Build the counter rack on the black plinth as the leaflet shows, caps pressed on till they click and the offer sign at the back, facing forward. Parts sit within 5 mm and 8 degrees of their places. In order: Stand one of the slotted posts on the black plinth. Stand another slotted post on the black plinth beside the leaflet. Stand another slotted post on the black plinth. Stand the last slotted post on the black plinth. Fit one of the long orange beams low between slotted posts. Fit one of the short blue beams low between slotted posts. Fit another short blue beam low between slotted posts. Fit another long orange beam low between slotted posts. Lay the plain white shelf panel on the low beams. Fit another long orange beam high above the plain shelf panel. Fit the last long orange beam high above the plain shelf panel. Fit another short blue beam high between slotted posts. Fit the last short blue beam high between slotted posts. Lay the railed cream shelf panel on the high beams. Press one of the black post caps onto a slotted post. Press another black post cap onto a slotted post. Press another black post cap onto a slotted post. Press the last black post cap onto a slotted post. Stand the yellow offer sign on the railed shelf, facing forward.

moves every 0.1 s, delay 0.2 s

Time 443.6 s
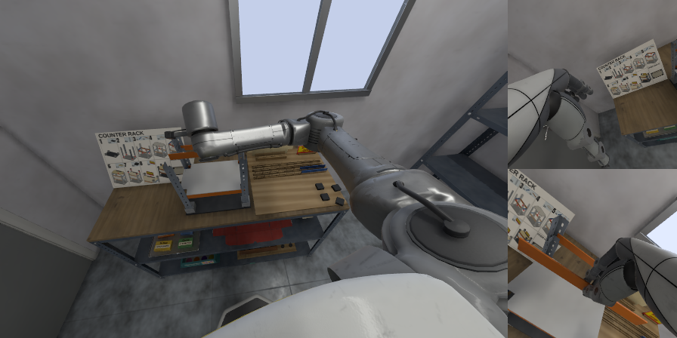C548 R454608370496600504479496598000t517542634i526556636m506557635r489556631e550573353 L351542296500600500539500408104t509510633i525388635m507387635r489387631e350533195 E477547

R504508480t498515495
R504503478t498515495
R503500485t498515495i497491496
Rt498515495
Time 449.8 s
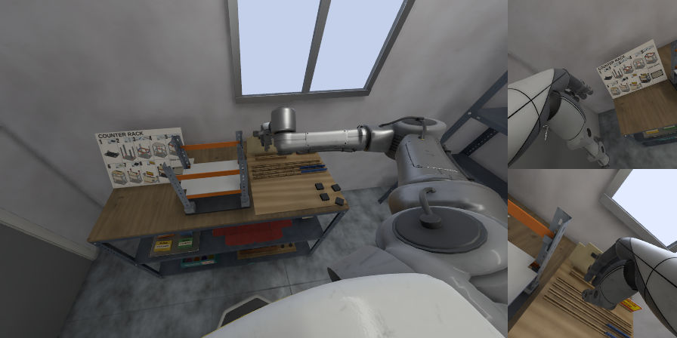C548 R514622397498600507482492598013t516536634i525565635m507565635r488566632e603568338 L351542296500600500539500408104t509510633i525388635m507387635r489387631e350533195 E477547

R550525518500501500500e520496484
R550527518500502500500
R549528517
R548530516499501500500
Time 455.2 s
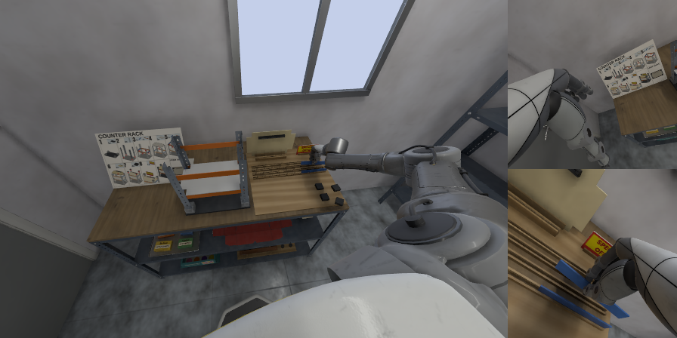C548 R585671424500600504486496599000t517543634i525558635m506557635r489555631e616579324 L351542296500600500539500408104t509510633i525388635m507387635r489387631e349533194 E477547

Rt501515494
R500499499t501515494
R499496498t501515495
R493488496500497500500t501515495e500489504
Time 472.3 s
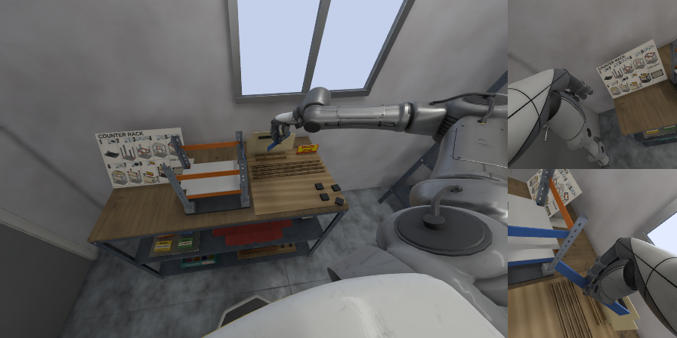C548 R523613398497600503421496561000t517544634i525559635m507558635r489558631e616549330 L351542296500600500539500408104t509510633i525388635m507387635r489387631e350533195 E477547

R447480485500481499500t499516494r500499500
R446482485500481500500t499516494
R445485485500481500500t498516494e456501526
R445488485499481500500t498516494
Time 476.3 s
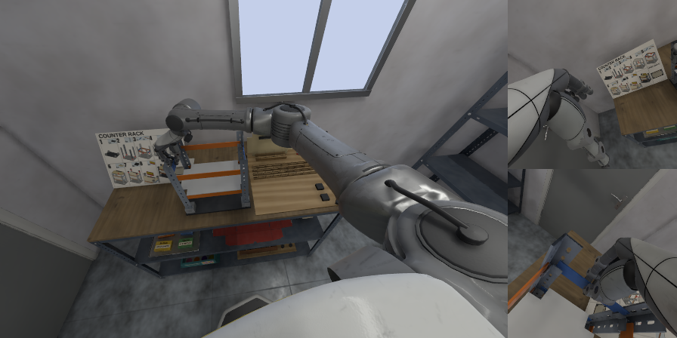C548 R417623372499600501402499479000t517544634i525558635m507558635r488557631e526566351 L351542296500600500539500408104t509510633i525388635m507387635r489387631e351533194 E477547

Rt495515494
Rt495515494r500498499
R503498499t495515494
R504498499t495515494
Rt495515495
Rt495515495
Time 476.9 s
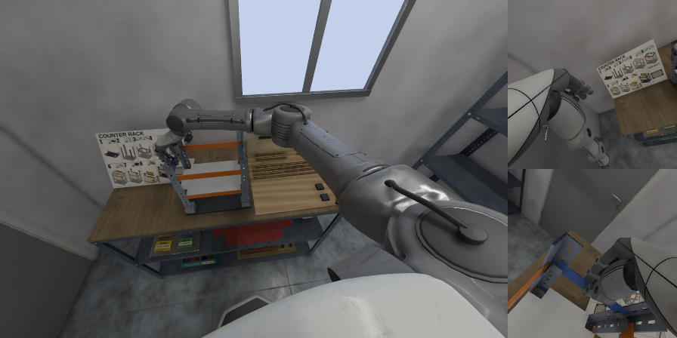C548 R417623372499600501402499479000t517544634i525558635m507558635r488557631e526566351 L351542296500600500539500408104t509510633i525388635m507387635r489387631e351533194 E477547

Rt495515495
Rt495515494
Rt497508497i499496498m500498499r500499500
R502499499t500501500i500499500m500499500r500499500
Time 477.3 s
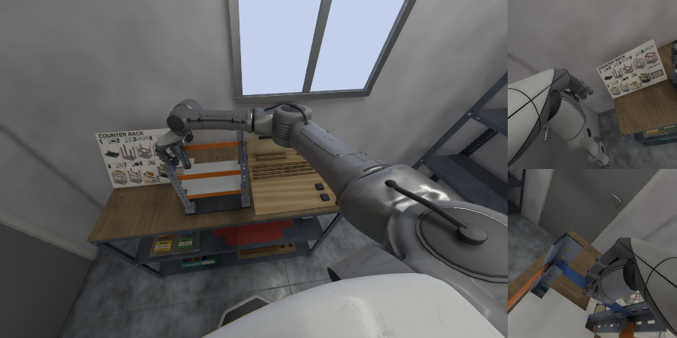C548 R418623372499600501402499479000t517544634i525559635m507558635r488557631e526566352 L351542296500600500539500408104t509510633i525388635m507387635r489387631e351533194 E477547

Rt500499500i500501500m500501500r500501500
hold
Rt500499500i500501500m500501500r500502500
Rt500499500m500501500
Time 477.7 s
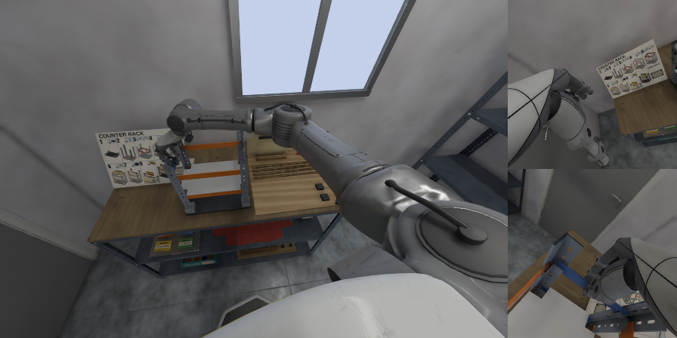C548 R418623372499600501402499479001t517542635i525560635m507559636r488557631e526566352 L351542296500600500539500408104t509510633i525388635m507387635r489387631e351533194 E477547

Rt499496500i500504500m500504500r500504500
Rt499493499i500508499m500507499r500508500
R502499499t499494500i500507500m500505500
Ri500503500
R502496499t500499500i500499500m499500500
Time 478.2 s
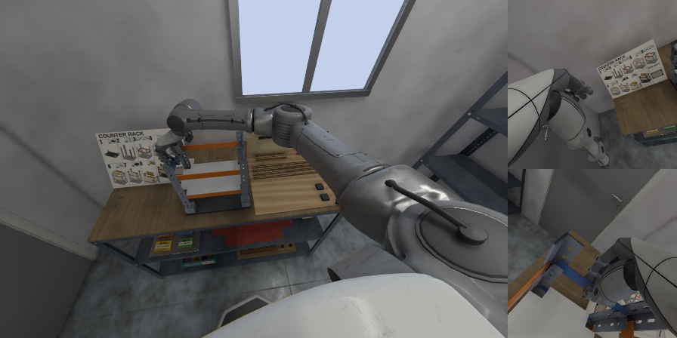C548 R418623372499600501402499479010t517538634i525565635m507564635r488563631e526566352 L351542296500600500539500408104t509510633i525388635m507387635r489387631e350533194 E477547

R502491499i500498500
R502484499
R504478499
R505475499
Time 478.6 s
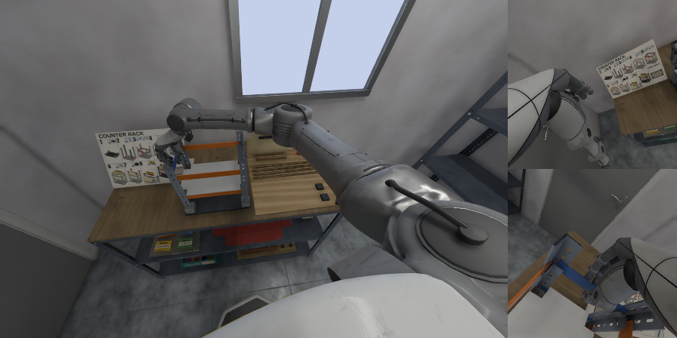C548 R418622372499600501402499480015t516535634i525567635m506566635r488567631e526566352 L351542296500600500539500408104t509510633i525388635m507387635r489387631e351533194 E477547

R506475499e501484503
R507480500
R505488500
hold
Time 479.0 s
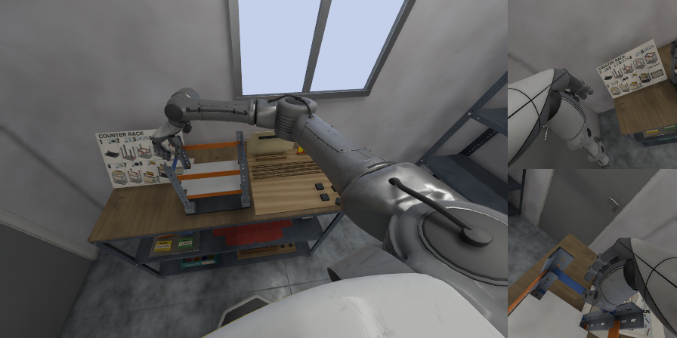C548 R419613372499600501402499480015t516535634i525566635m506566635r488567631e528560353 L351542296500600500539500408104t509510633i525388635m507387635r489387631e350533194 E477547

hold
hold
R502488499
R502475499
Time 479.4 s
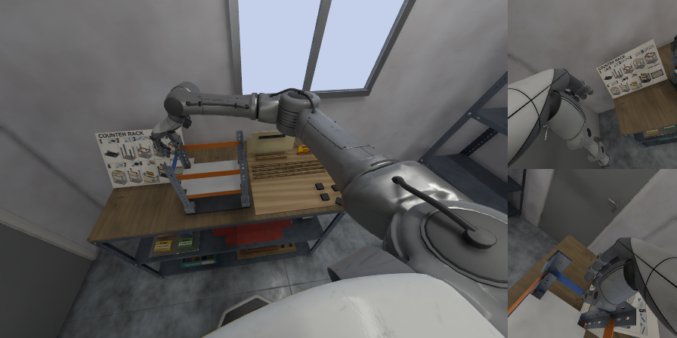C548 R420610372499600501402499479015t516535634i525566635m506566635r488567631e529558353 L351542296500600500539500408104t509510633i525388635m507387635r489387631e350533195 E477547

R502461499500498500500
R502454499500496500500
R501451499500495500500
R501453499500495500500
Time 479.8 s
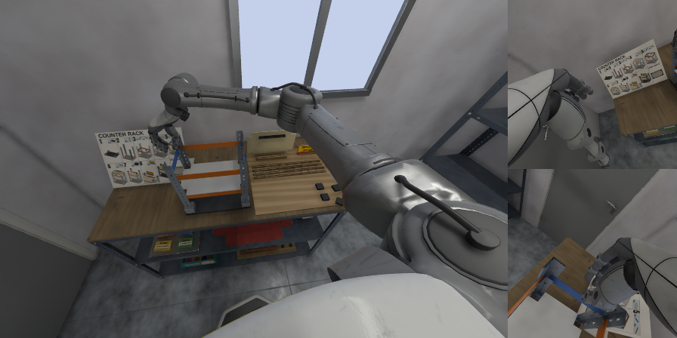C548 R420602372499600501402499479015t516535634i525566635m506566635r488567631e529554354 L351542296500600500539500408104t509510633i525388635m507387635r489387631e350533194 E477547

R501461500499496500500e488477497
R502470501499497500500
R502483500
hold
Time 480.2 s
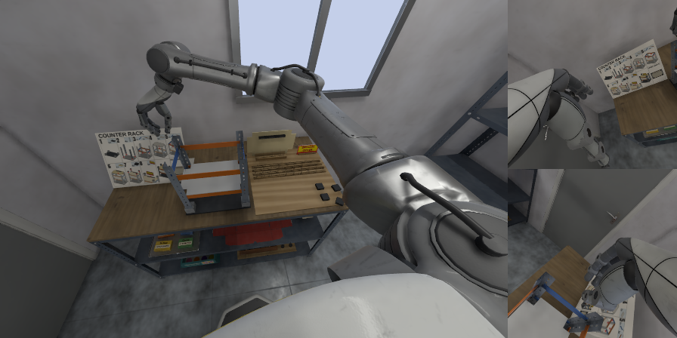C548 R420583372498600501404499472015t516535634i525566635m506566635r488567631e527544353 L351542296500600500539500408104t509510633i525388635m507387635r489387631e350533195 E477547

hold
hold
B502499500
B510497500
B521494500
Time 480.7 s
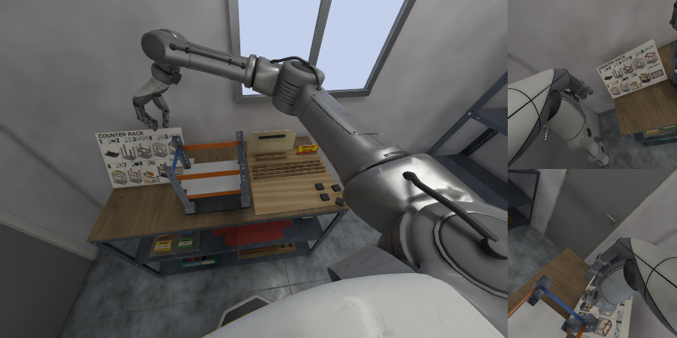C548 R420579372499600500404499471015t516535634i525566635m506566635r488567631e526542353 L351542296500600500539500408104t509510633i525388635m507387635r489387631e350533194 E477547

B531491500
R501503506 B539489500
B544488500
B546487499
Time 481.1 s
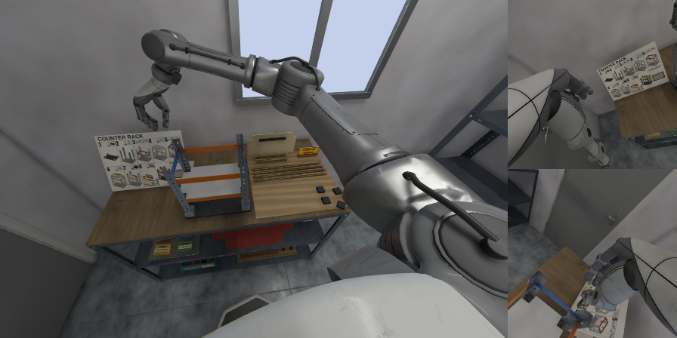C547 R419579374499600501404499471015t516535634i525566635m506566635r488567631e525542355 L351542297500600500539500408104t509510633i525388635m507387635r489387631e350534198 E477547

B543487499
B538489500
B530491500
B520494500
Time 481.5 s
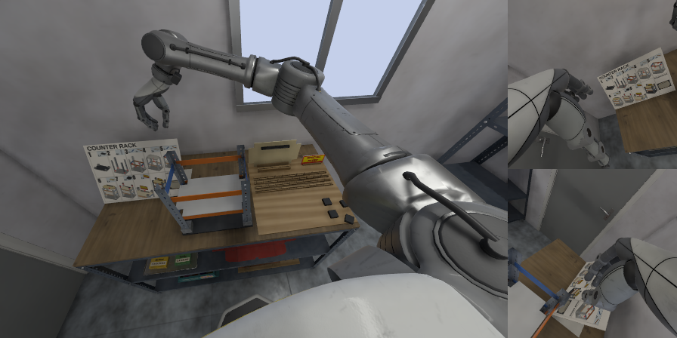C548 R420580372499600500404499471015t516535634i525566635m506566635r488567631e526542352 L351542296500600500539499408104t509510633i525388635m507387635r489387631e351533193 E477547

B509498500
hold
hold
hold
